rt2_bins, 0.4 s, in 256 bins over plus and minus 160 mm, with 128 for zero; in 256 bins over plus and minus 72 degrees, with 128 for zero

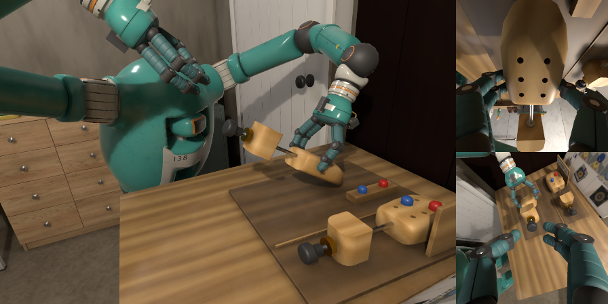R 450 -189 1129, 29 63 -72, 70 -65 -28, 36, tips 0 -27 146, 12 26 147, -12 26 146. L 541 33 921, -21 -50 -84, 89 -45 4, 75, tips 0 47 145, 12 -46 146, -12 -43 146. Base. Camera 789 -464 1160, -66 65 -37, 72 69 -8

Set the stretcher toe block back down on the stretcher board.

0 128 126 129 128 128 128 184 128 128 128 128 128 128 128 128 128 136 153 106 157 112 126 133 128 128 128 128 128 128 128 128 128 128 128 128
